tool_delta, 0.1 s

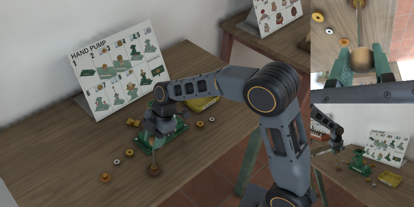R -5 835 706, -24 95 -20, 65 0 -76, 33. Camera 1009, 0 69 73, 100 0 0

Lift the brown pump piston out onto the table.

R500500499500500500540
